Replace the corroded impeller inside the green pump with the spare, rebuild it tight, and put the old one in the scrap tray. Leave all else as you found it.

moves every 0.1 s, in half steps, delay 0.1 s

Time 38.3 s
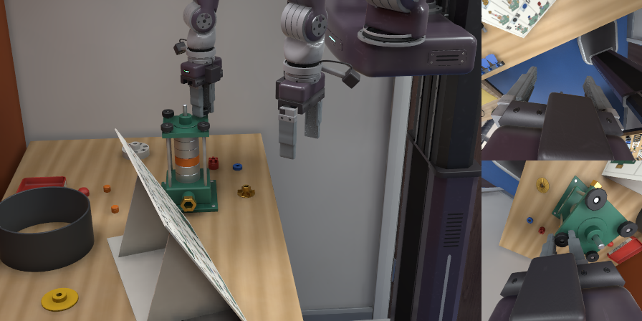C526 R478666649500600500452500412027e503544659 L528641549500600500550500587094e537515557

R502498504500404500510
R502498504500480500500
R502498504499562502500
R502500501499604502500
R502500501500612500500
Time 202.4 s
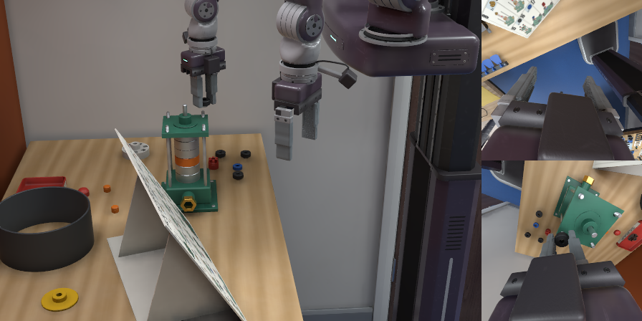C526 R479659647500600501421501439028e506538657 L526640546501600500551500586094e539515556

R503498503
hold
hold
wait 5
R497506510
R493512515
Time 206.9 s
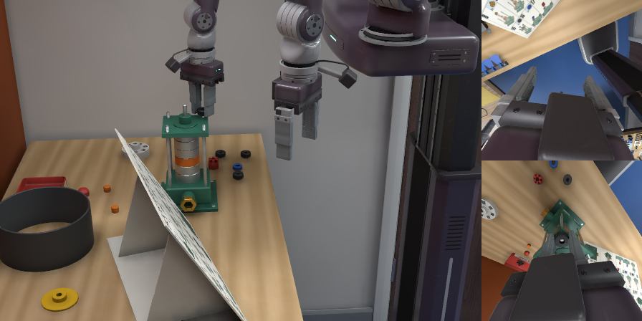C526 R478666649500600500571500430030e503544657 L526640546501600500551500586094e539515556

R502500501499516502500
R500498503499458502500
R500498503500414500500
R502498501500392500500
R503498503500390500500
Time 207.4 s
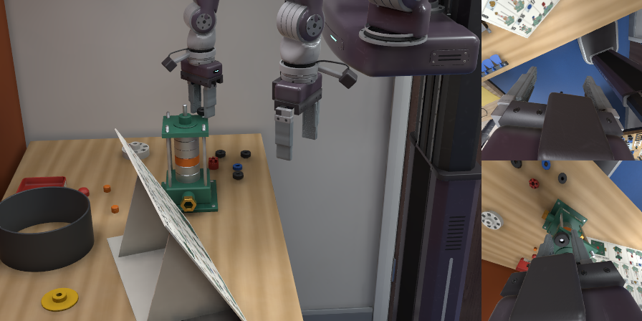C526 R477666649500600500585500448037e503544657 L526640546501600500551500586094e539515556

R503498503500390500500
R502500501500388500500
R502500501500388500500
R503498503500390500500
R503498503500390500500
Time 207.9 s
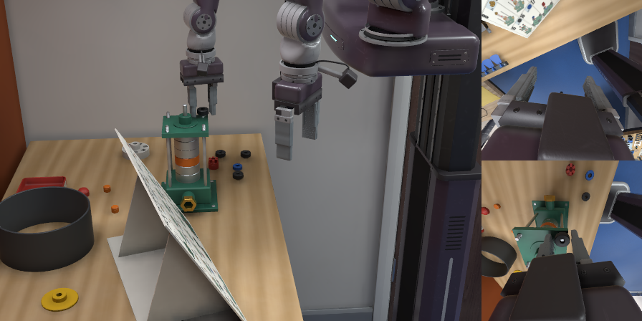C526 R478666649500600500589500546037e503544657 L526640546501600500551500586094e539515556

R502498501500388500500
R502500501500388500500
R502500501500390500500
R503498503500390500500
R503498503500388500500
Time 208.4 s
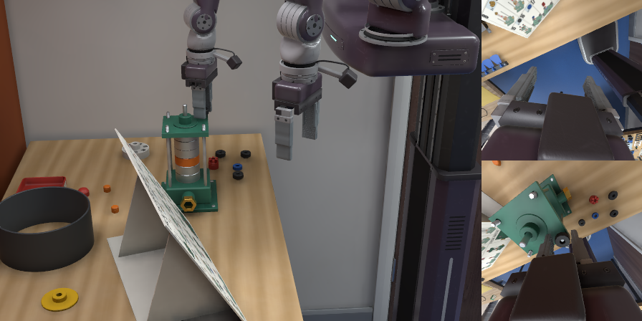C526 R478666649500600500506500600037e503544657 L526640546501600500551500586094e539515556

R502498501500390500500
R502500501500390500500
R502500501500388500500
R503498503500388500500
R503498503500388500500
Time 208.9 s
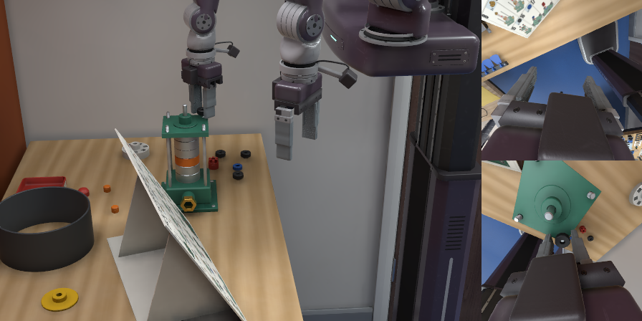C526 R478667649501600500417500556037e503544657 L526640546501600500551500586094e539515556

R502498501502390501500
R502498501500390503500
R502498501499390502500
R502500504500390500500
R500500503500390500500
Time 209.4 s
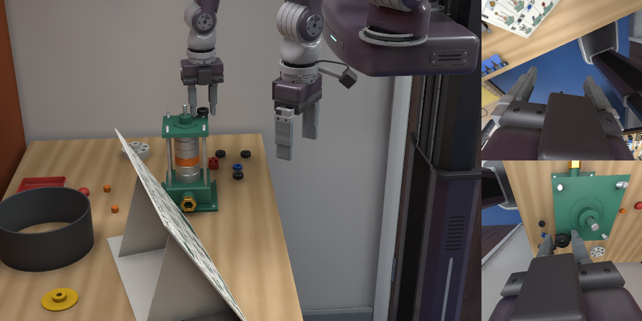C526 R478666649500600500409500459037e503544657 L526640546501600500551500586094e539515556

R502498501500388500500
R502498501502388501500
R502498501502390501500
R502498501500398500500
R503498503500436500500
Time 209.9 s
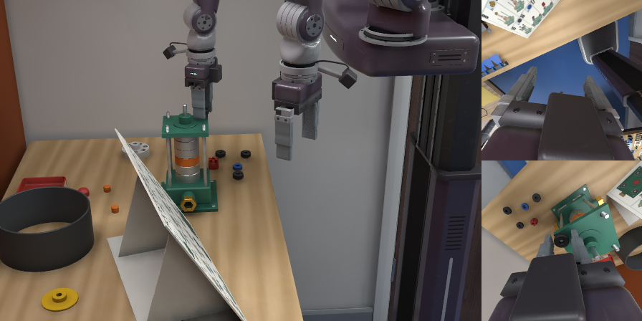C526 R478666649500600501488501401037e503544657 L526640546501600500551500586094e539515556

R503500503499476502500
hold
hold
R502498501500500500463
hold
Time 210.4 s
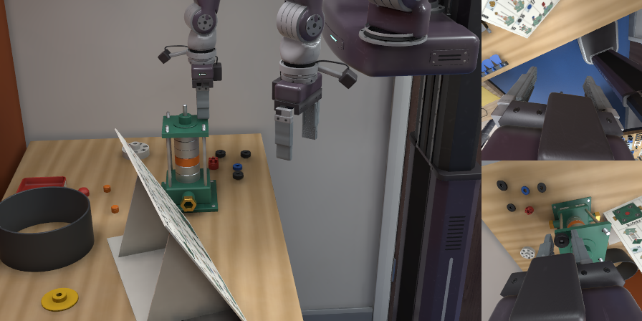C526 R478667649500600500507500400032e503544657 L526640546501600500551500586094e539515556

hold
hold
R502498501500508500500
R502498501498546499500
R502498501498588499500
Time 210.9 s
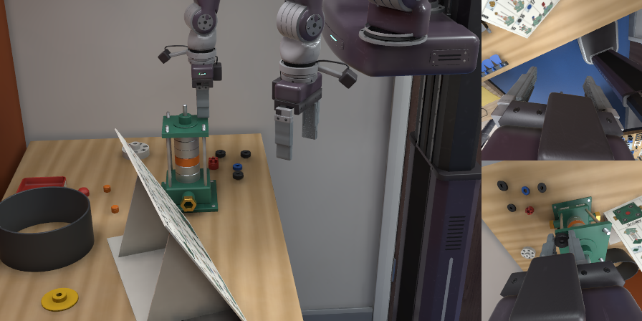C526 R478667649500600500501500400027e503544657 L526640546501600500551500586094e539515556

R502498501500608500500
R502498501500610500500
R502498501500612500500
R502498501500612500500
R502498501499612502500
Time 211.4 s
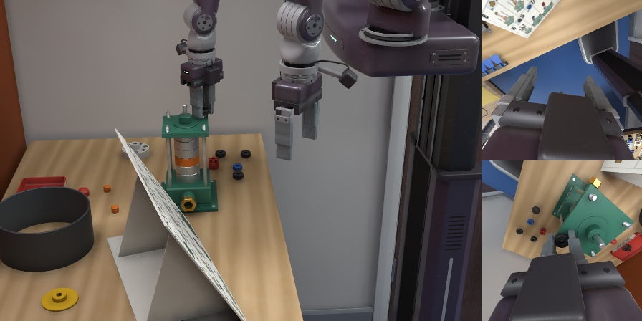C526 R478667649500600501417500444027e503544657 L526640546501600500551500586094e539515556

R502498501499610502500
R502498501499610502500
R502498501499612502500
R502498501499612502500
R502498501499612502500
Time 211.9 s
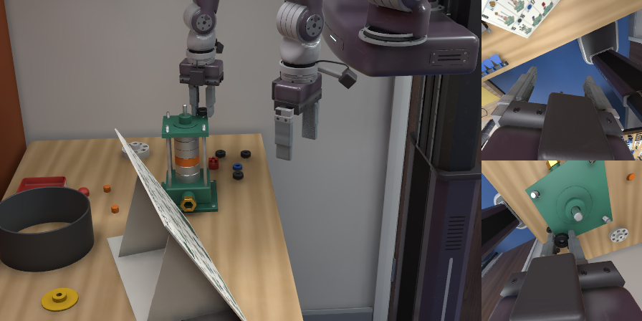C526 R478667649500600501409500542027e503544657 L526640546501600500551500586094e539515556

R502498501499610502500
R502498501499610502500
R503498500499612502500e493496499 Le502500501
R503498500499610502500
R503498500498612499500
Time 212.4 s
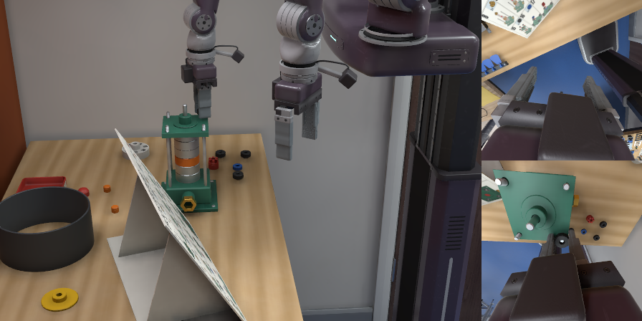C526 R478667649500600500489500599027e502544657 L526640546501600500551500586094e539516557

R503498500498610499500
R503498500499610502500
R503498500499612502500
R503498500497610500500
R503498500497610500500
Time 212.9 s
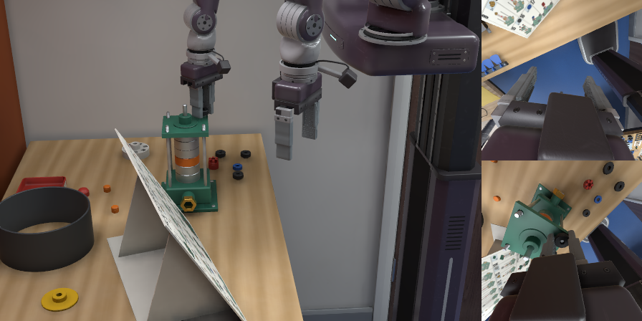C526 R478667649500600501580500561027e502544657 L526640546501600500551500586094e539516557

R503498500499610502500
R503498500499610502500
R503498500499612502500
R503498500499612502500
R501498498499610502500
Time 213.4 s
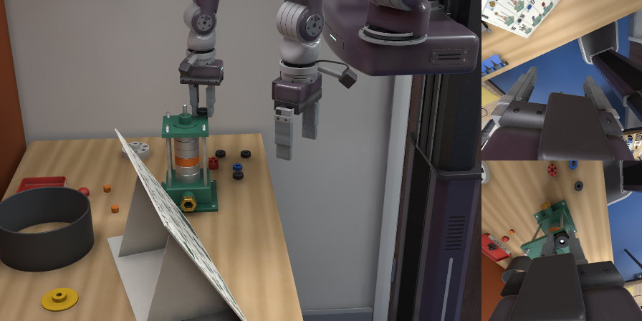C526 R478667649500600500593500463027e502544657 L526640546501600500551500586094e539516557

R501498498499604502510
R501498498499566502500
R502498501500524500500
hold
R502498501500492500500
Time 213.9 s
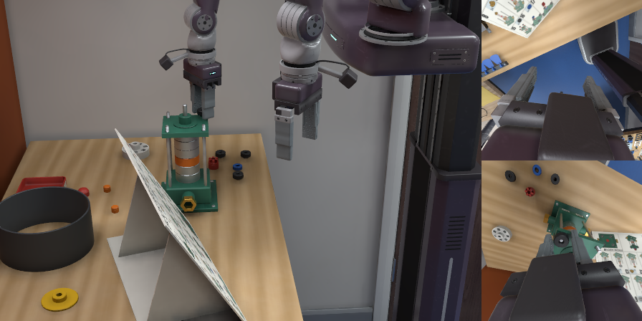C526 R478667649500600500556500417037e502544657 L526640546501600500551500586094e539516557

R502498501499454502500
R503498503499412502500
R503500503500392500500
R502500501500390500500
R502498501500390500500
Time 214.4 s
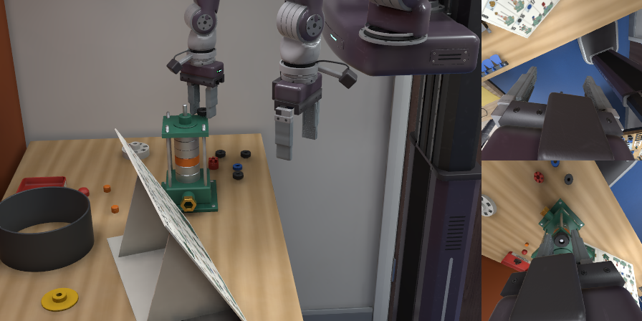C526 R478667649500600500594500466037e502544657 L526640546501600500551500586094e539516557

R502498501500388500500
R502498501500388500500
R503498503500388500500
R503498503500388500500
R502498501500390500500
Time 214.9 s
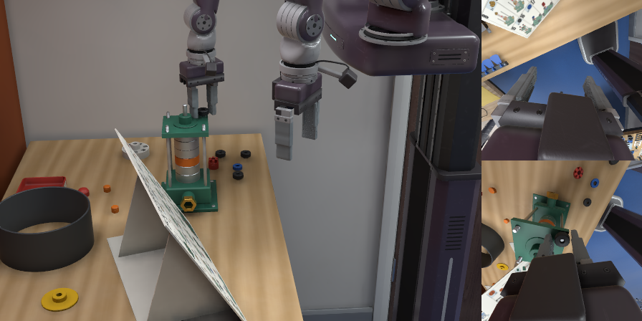C526 R478667649500600500577500564037e502544657 L526640546501600500551500586094e539516557

R500498503500390500500
R500498503500390500500
R502500501500390500500
R502500501500390500500
R503498503500390500500
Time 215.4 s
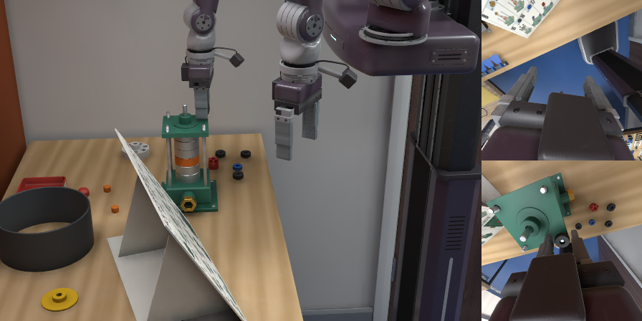C526 R478667649501600500485500599037e502544657 L526640546501600500551500586094e539516557

R503498503499390502500
R502498501499390502500
R502498501502390501500
R502498501502390501500
R502498501500390500500
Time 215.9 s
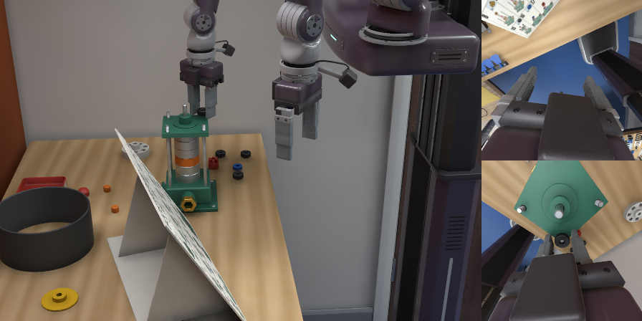C526 R478667649500600500408500539037e503544657 L526640546501600500551500586094e539516557

R502498501500388500500
R503498503500390500500
R503498503502388501500
R502500501500390503500
R502500501500390500500
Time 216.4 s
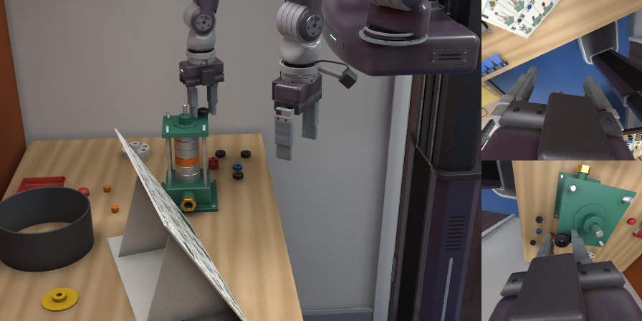C526 R478667649500600501420500440037e503544657 L526640546501600500551500586094e539516557

R503498503500390500500
R500498503500390500500
R500498503500398500500
R502498501500434500500
hold
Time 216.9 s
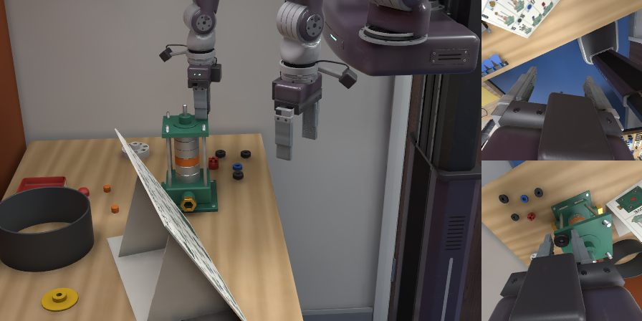C526 R477667649500600501503501400037e503544657 L526640546501600500551500586094e539516557

hold
hold
R503500503499500502463
hold
hold
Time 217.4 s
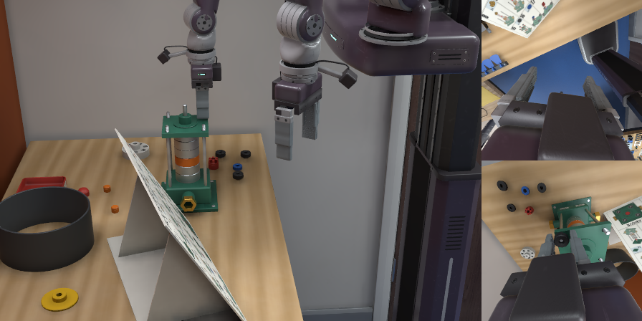C526 R478667649500600500507500400027e503544657 L526640546501600500551500586094e539516557

hold
R502500501500524500500
R502500501498568499500
R502500501498600499500
R502500501500612500500
